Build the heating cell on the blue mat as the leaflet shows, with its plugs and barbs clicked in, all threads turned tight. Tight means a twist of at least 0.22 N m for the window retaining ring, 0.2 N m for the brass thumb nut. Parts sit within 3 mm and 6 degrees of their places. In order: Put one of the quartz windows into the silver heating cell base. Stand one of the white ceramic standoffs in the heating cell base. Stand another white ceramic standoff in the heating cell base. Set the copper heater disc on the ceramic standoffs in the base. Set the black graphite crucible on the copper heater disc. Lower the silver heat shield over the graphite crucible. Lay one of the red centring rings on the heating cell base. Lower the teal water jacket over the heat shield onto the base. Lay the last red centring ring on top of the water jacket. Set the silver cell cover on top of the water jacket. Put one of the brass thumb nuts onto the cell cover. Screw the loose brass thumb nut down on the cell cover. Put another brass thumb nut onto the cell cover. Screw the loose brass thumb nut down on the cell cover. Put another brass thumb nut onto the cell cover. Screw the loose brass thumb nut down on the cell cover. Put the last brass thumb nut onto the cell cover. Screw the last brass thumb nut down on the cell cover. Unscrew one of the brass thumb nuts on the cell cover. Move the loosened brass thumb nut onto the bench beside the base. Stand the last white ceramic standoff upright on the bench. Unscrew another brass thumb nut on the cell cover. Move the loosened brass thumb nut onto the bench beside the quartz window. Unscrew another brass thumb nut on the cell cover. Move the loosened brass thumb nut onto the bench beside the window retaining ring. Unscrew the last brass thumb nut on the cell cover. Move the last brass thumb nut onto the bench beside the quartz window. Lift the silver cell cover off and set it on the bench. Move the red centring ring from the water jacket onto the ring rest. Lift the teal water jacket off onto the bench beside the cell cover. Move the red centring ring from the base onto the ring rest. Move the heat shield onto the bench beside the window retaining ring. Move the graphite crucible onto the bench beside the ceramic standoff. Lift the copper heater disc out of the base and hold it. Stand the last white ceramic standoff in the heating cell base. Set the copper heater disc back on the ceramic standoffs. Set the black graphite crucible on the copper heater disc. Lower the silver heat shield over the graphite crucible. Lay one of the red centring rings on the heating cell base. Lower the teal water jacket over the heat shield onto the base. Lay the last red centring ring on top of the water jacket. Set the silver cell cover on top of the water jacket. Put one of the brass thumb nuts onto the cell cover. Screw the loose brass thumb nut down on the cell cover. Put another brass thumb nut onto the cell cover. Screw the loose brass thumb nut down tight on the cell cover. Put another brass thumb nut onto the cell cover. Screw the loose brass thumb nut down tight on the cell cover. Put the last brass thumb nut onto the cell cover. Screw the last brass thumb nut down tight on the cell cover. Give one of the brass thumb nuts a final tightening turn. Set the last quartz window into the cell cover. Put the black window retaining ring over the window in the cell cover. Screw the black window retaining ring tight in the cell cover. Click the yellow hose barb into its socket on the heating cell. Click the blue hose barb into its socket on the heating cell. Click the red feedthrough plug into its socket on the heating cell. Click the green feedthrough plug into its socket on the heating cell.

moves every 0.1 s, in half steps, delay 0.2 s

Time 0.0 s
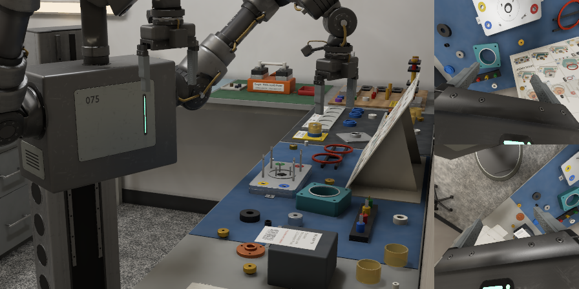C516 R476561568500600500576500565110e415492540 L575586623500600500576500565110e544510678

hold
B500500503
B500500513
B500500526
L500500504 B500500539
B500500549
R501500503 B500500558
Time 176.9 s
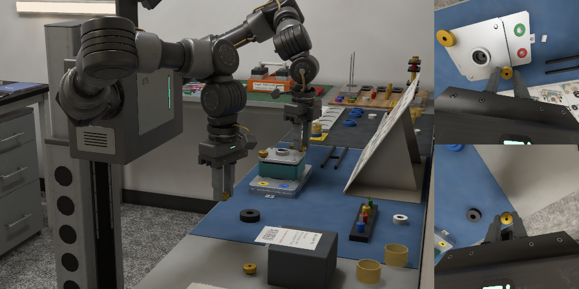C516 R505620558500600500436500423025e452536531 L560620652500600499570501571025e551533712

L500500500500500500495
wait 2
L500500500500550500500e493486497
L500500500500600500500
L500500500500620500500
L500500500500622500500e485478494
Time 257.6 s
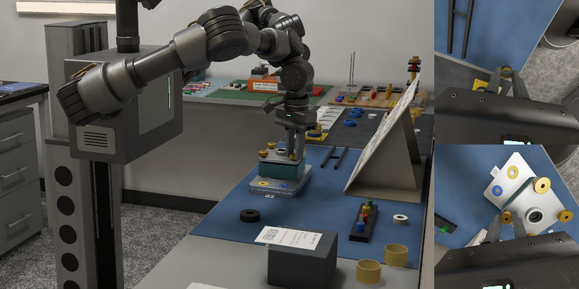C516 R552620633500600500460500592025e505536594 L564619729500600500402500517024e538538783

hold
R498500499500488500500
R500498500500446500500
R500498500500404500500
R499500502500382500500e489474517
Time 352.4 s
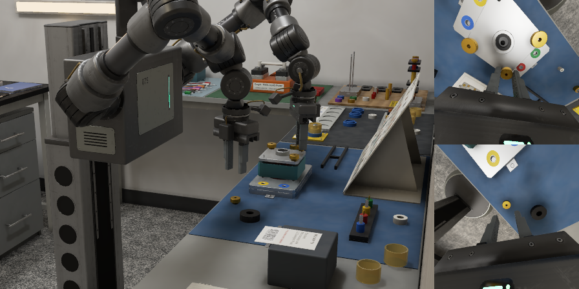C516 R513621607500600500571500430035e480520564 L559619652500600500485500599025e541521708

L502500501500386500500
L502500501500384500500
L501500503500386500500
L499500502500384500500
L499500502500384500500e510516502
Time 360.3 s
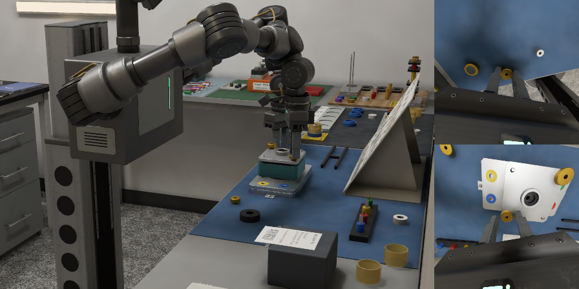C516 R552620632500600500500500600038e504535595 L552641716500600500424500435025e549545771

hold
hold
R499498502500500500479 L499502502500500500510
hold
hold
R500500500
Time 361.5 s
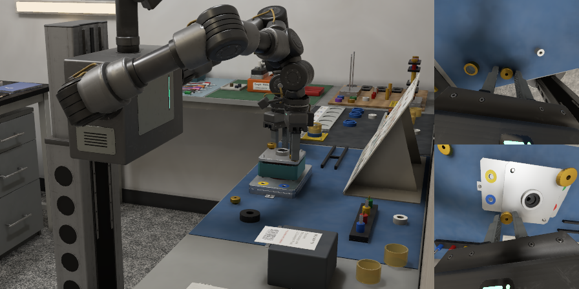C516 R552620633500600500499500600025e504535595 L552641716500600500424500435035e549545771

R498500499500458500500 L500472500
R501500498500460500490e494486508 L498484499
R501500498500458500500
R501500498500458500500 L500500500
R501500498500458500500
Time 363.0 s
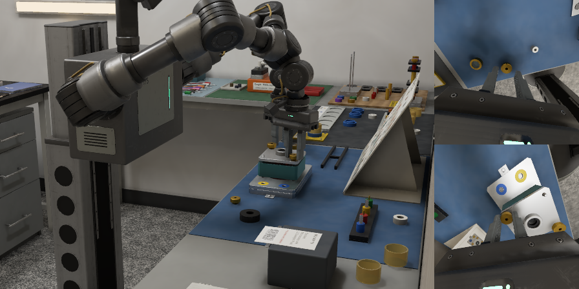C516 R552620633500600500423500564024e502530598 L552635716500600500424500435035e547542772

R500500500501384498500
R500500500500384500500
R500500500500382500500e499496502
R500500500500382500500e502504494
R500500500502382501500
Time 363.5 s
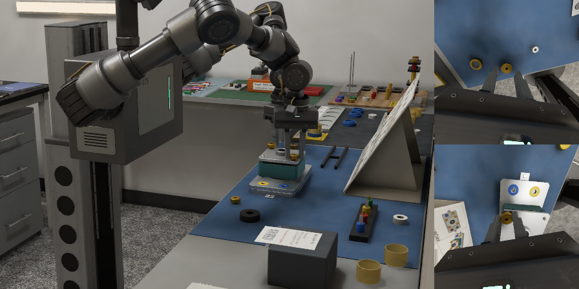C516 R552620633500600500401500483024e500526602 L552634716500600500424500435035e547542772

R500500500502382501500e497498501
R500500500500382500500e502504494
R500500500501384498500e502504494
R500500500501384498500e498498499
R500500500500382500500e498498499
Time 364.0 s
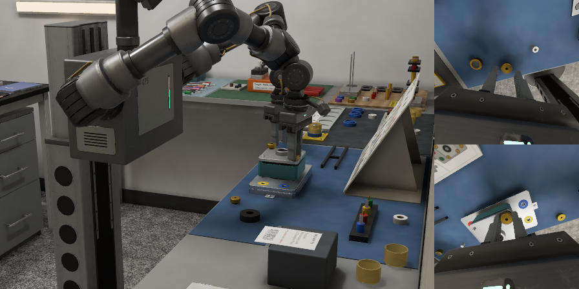C516 R552620633500600500468500405024e500526601 L552635716500600499424500435035e547542772

R500500500500382500500e501500498
R500500500502384501500e500502496
R498500499502384501500e498500499
R499500497500382500500e498498499
R501500498500382500500e501500498
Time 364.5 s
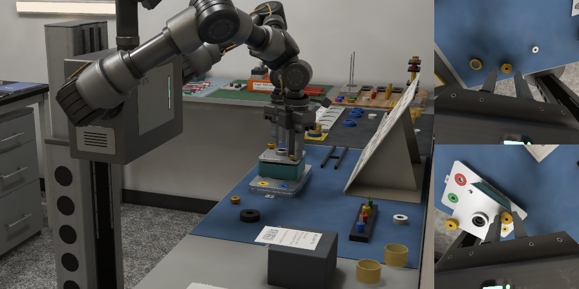C516 R552620633500600500568500426024e500526602 L552635716500600500424500435035e547542772

R501500498500384500500e501502498
R501500498500382500500e500500500
R501500498500382500500e500498500
R501500498500382500500
R501500498500390500500
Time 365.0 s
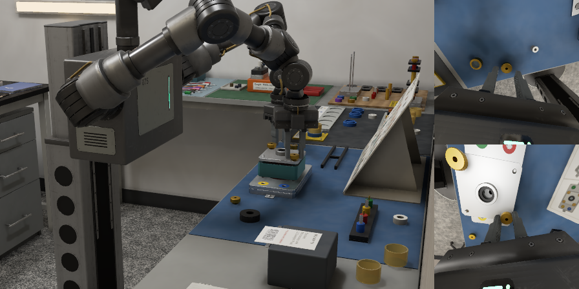C516 R552620633500600500597500524024e500526601 L552634716500600499424500435035e547542772

R501500498500428500500
R501500498500470500511
hold
R501500498500510500500
R500500500500552500500
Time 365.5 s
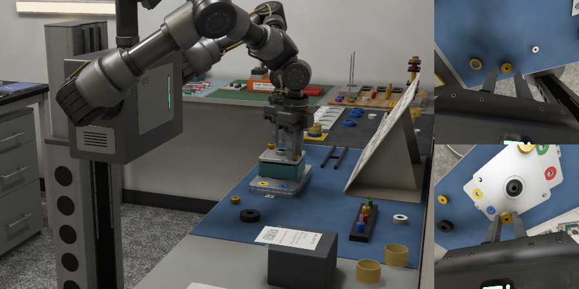C516 R552620633500600500562500578025e498523604 L552635716500600499424500435035e547542772

R500498500500596500500
R500498500500618500500
R500500500500620500500
R498502499500622500500
R500500500500622500500
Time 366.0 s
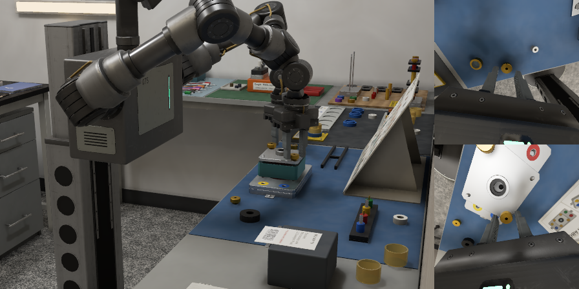C516 R552620633500600500598500521035e501528600 L552635716500600499424500435035e547542772

R500500500500622500500
R500500500500622500500
R500500500500622500500
R500500500500622500500e506514496
R498500499499620502500e502506501
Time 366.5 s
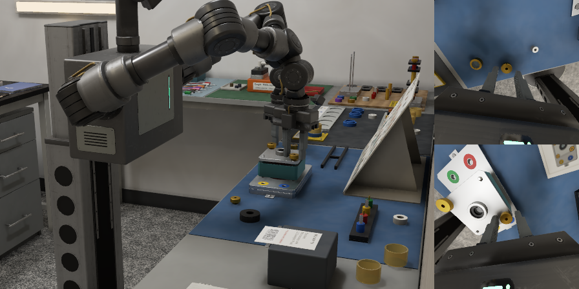C516 R552620632500600500562500422035e504535595 L552635716500600499424500435035e547542772

R498498499499622502500e501500503
R499500502500620500500e499498502
R500500500498620499500e499498502
R500500500500622500500e500500500
R500500500500622500500e500500500
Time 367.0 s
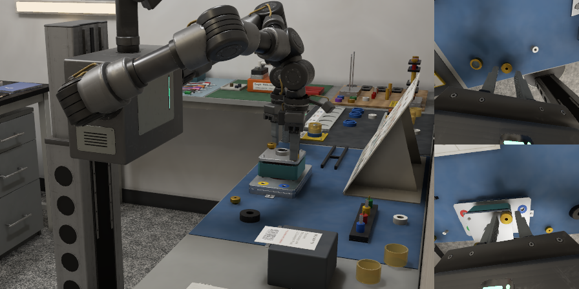C516 R552620633500600500458500409035e504536595 L552635716500600499424500435035e547542772

R498500499500622500500e501502498
R498500499500620500500e501498503
R500500500500622500500e498496504
R500500500500622500500
R500500500500620500500e502504501
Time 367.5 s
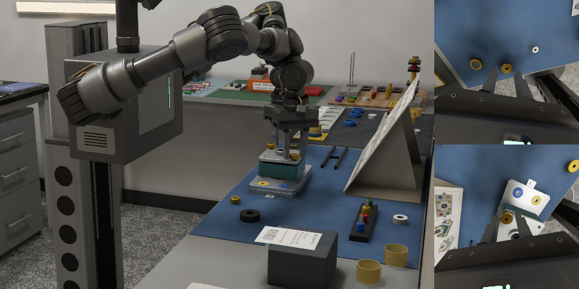C516 R552620632500600500400500497035e504535595 L552635716500600500424500435035e547542772

R500500500500622500500e500496504
R500498500500624500500e499496502
R498500499500614500486e499496502
R498500499500574500500
R500500500500532500500
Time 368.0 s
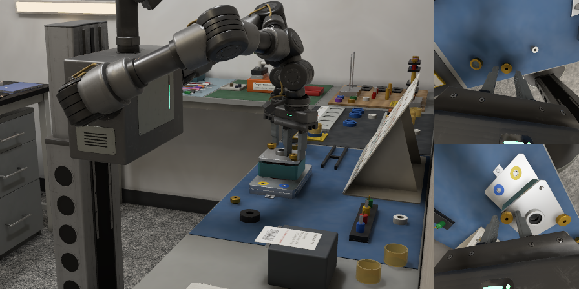C516 R552620633500600500452500588035e504536595 L552635716500600499424500435035e547542772

hold
hold
R500500500500500500496
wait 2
R500500500500450500500
R500500500500400500500e489476511
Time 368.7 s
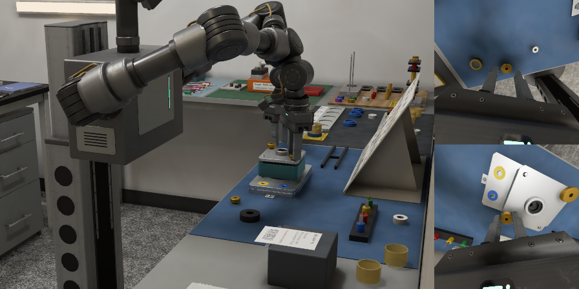C516 R552620633500600500475500597025e504536595 L552635716500600500424500435035e547542772

R500500500500380500500
R500500500500378500500
R500500500500380500500e486472518
R500500500500380500500
R501500498500378500500
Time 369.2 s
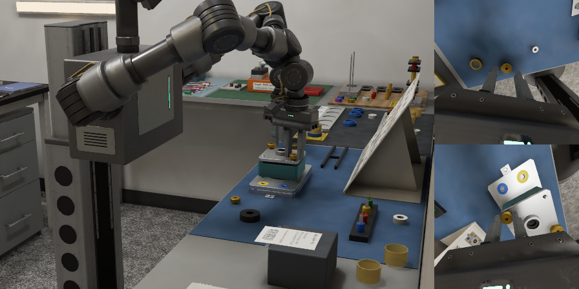C516 R552620633500600500409500541025e502529598 L552635716500600500424500435035e547542772

R501498498500378500500
R501498498500378500500e496494505
R501498498500378500500e500500500
R501498498501380498500e500500500
R500498500501378498500e500498500
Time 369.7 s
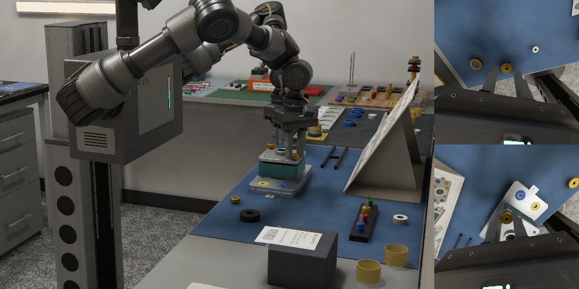C516 R552620633499600500423500437025e500526601 L552635716500600499424500435035e547542772

R500498500501378498500e501500498
R500498500500376500500e501500498
R500498500500378500500e498498499
R500498500500378500500e498498499
R500498500500380500500e499500497
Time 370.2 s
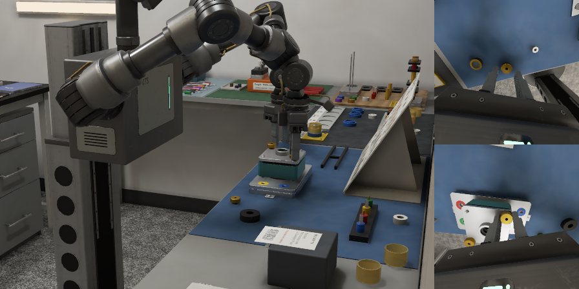C516 R552620633500600500523500403025e500526602 L552635716500600500424500435035e547542772

R501498498502380501500e499500497
R501498498502378501500e497496501
R501498498500378500500e497496501
R501498498500378500500e498500499
R500498500500378500500e498500499
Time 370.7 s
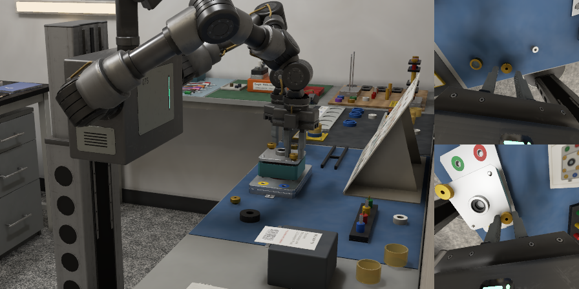C516 R552620633500600500597500476025e500526602 L552635716500600499424500435035e547542772

R500498500500378500500
R500498500500386500500
R500498500500426500500
R501498498500470500510
hold
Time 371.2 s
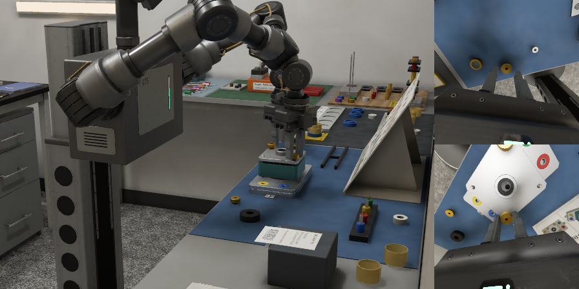C516 R552620633500600500569500572025e498524604 L552634716500600499424500435035e547542772

R501498498500510500500
R498500499500552500500
R499500502500596500500
R500500500500618500500
R500502500500620500500
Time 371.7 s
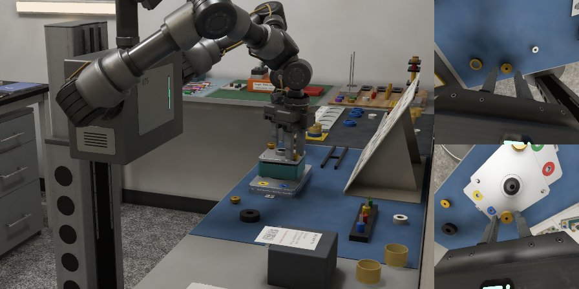C516 R552620633500600500581500559035e499525602 L552635716500600499424500435035e547542772

R498502499500622500500
R500500500500622500500
R500500500500622500500
R500500500498622499500
R500500500498620499500
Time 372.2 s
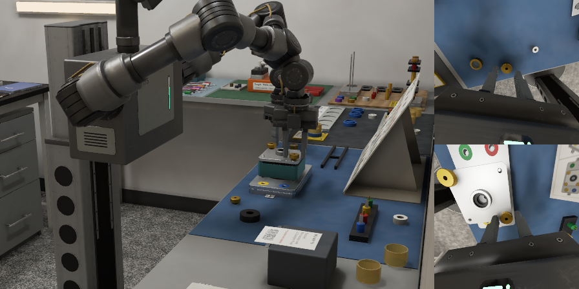C516 R552620633500600500589500454035e503532596 L552635716500600499424500435035e547542772

R498500499500620500500e507514494
R498500499500620500500e500500500
R498498499500622500500e502500501
R499500502500622500500e502502501
R500500500500622500500e499498502
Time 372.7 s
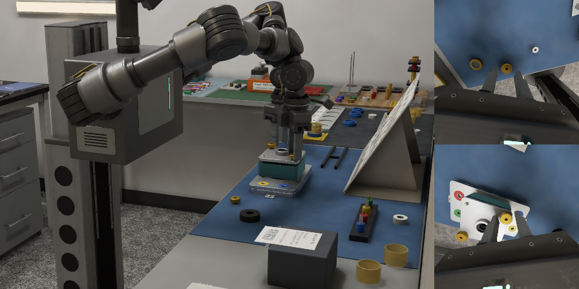C516 R552620632500600500499500400035e504535595 L552635716500600500424500435035e547542772

R500500500500622500500e499500502
R500498500500622500500e499498502
R500500500500622500500e500500500
R500500500500622500500e502502501
R498500499500622500500e500500500
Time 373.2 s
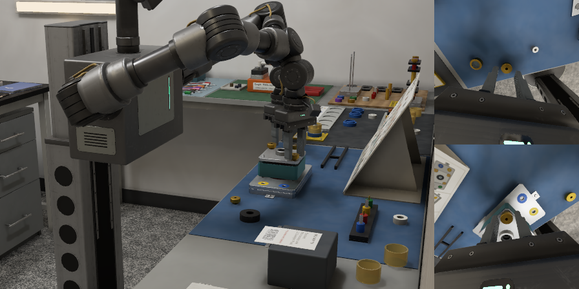C516 R552620633500600500410500456035e504535595 L552634716500600499424500435035e547542772

R500500500500622500500e499496502
R500500500500622500500e500500500
R498500499500620500500e500500500
R498500499500620500500e500502500
R500498500500614500487e500502500
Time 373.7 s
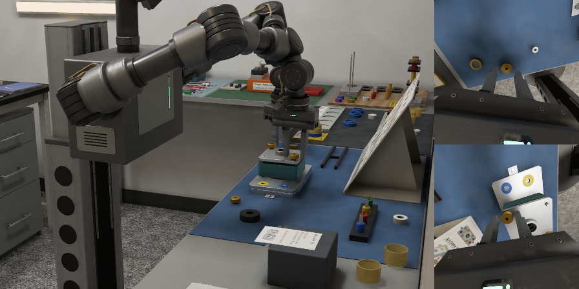C516 R552620633500600500421500561035e504535595 L552635716500600499424500435035e547542772

R500500500502576501500
R500500500502532501500
R501500498500508500500
hold
R500500500500500500495
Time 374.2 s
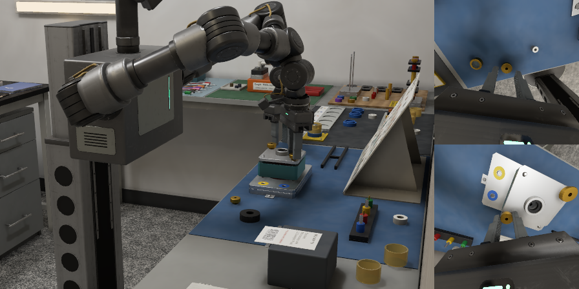C516 R552620633500600500476500597025e505536595 L552635716500600499424500435035e547542772

hold
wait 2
R500500500500450500500
R500500500500400500500e489474511
R500500500500380500500
R499500497500380500500
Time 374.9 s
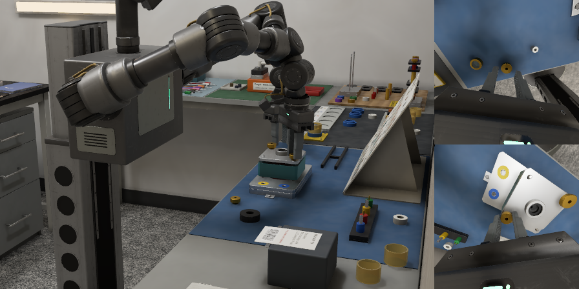C516 R552620633500600500445500583025e504534596 L552635716500600500424500435035e547542772

R501500498500380500500e486472518
R501500498500378500500
R501500498501378498500
R501500498501378498500
R501500498501380498500e493486512
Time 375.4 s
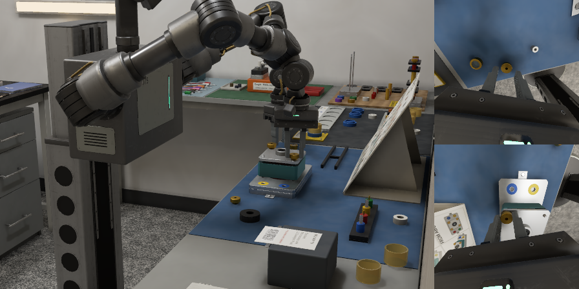C516 R552620633499600500401500488025e501527600 L552635716500600499424500435035e547542772

R501500498499378497500e498494506
R501500498499378497500e502502501
R501500498500378500500e501502498
R501500498500378500500e501502498
R501500498500378500500e497498501
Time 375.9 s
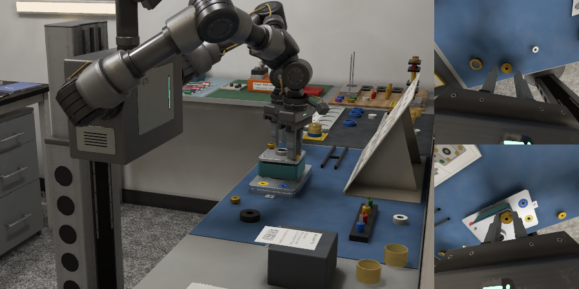C516 R552620633500600500466500406025e500526601 L552635716500600499424500435035e547542772

R501500498500378500500e498498499
R501498498500376500500e501500498
R500498500502378501500e499500497
R500498500502378501500e498500499
R500498500501378498500e498498499
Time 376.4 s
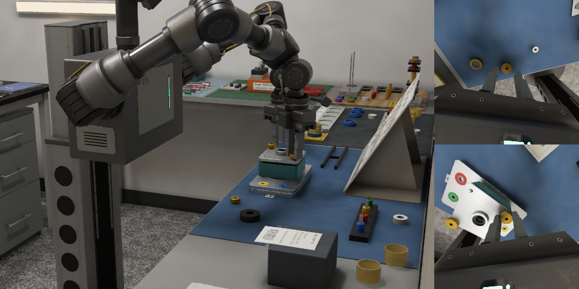C516 R552620633500600500568500427025e500526602 L552635716500600499424500435035e547542772

R500498500501378498500e501498498
R500498500500380500500e501502498
R500498500500378500500e499500502
R500498500500376500500e498496504
R500498500500386500500
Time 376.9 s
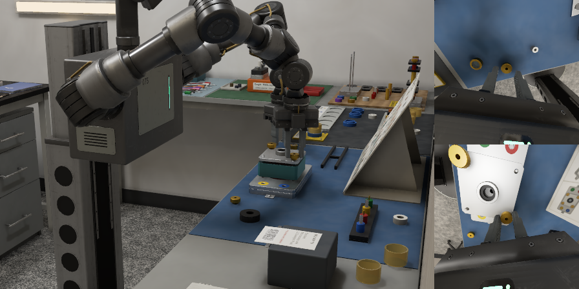C516 R552620633500600500596500529025e499526601 L552635716500600500424500435035e547542772

R500498500500426500500
R500500500500470500510
hold
R500500500500510500500
R500500500500552500500
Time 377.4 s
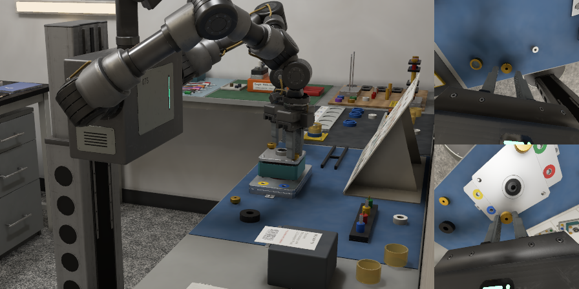C516 R552620633500600500566500575027e499524603 L552635716500600500424500435035e547542772

R498500499500596500500
R498500499500618500500
R500500500500622500500
R501500498500622500500
R500500500500622500500
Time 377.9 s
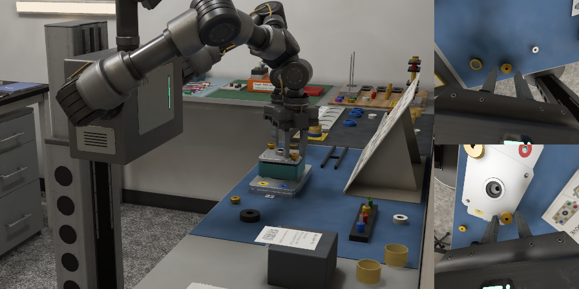C516 R552620633500600500600500506035e501529599 L552635716500600500424500435035e547542772

R500500500500620500500
R500500500500622500500
R498500499500620500500e508518492
R498500499499620502500e503508499
R498500499499622502500e501500503
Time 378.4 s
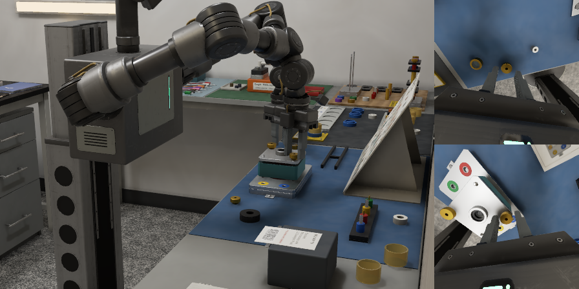C516 R552620633500600500550500413035e504535595 L552635716500600500424500435035e547542772

R499500502500622500500e500496504
R500500500498622499500e500500500
R500498500500622500500e500500500
R500498500500624500500e500500500
R500500500500622500500e500500500
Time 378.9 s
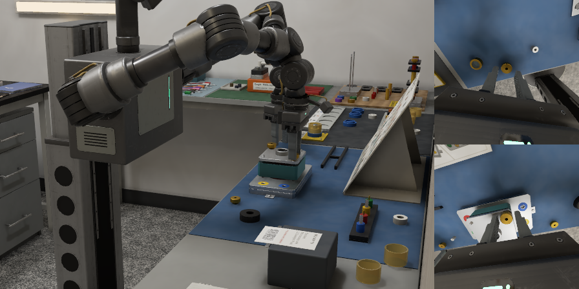C516 R552620633500600500445500416035e504535595 L552635716500600499424500435035e547542772

R500500500500620500500e499498502
R500500500500622500500e499496502
R498500499500622500500e501502498
R498500499500622500500e502502501
R498500499499620502500e499500502
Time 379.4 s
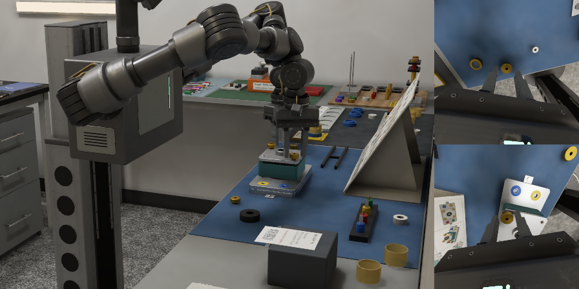C516 R552620633500600500401500513035e504535595 L552635716500600499424500435035e547542772

R500500500500620500500e501500503
R500500500500622500500e500500500
R500500500500614500487
R500498500500576500500
R500500500500532500500
